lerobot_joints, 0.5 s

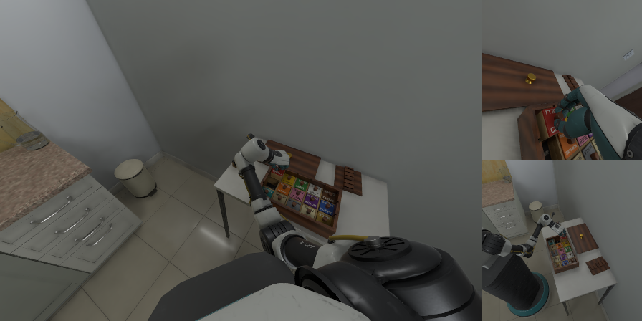R joints 22 1 83 -49 -101 80, 462 -369 119, -1 -20 -98, -3 -98 20, 9, tips 15 35 124, 23 59 125, 6 59 125, -10 43 56, -22 42 51. Torso joints 447. Base. Camera 66 -31 699, 63 -23 -74, -35 -94 0
{"j1.pos": 22.2, "j2.pos": 0.5, "j3.pos": 83.1, "j4.pos": -49.3, "j5.pos": -101.1, "j6.pos": 79.6, "grip.pos": 10, "thumb_x.pos": 14.6, "thumb_y.pos": 34.8, "thumb_z.pos": 124.3, "index_x.pos": 23.4, "index_y.pos": 59.0, "index_z.pos": 125.4, "middle_x.pos": 5.6, "middle_y.pos": 59.2, "middle_z.pos": 125.2, "ring_x.pos": -10.0, "ring_y.pos": 43.1, "ring_z.pos": 55.7, "little_x.pos": -21.8, "little_y.pos": 42.0, "little_z.pos": 51.2, "t1.pos": 446.9, "forward.pos": 0.0, "left.pos": 0.0, "turn_left.pos": 0.0}

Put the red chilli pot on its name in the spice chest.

{"j1.pos": 24.2, "j2.pos": 0.8, "j3.pos": 79.2, "j4.pos": -48.2, "j5.pos": -100.7, "j6.pos": 81.1, "grip.pos": 0, "thumb_x.pos": 15.4, "thumb_y.pos": 45.6, "thumb_z.pos": 121.1, "index_x.pos": 22.3, "index_y.pos": 52.9, "index_z.pos": 123.4, "middle_x.pos": 5.5, "middle_y.pos": 54.7, "middle_z.pos": 122.8, "ring_x.pos": -10.1, "ring_y.pos": 43.3, "ring_z.pos": 55.3, "little_x.pos": -21.4, "little_y.pos": 42.0, "little_z.pos": 51.3, "t1.pos": 446.9, "forward.pos": -0.1, "left.pos": 0.1, "turn_left.pos": 0.0}
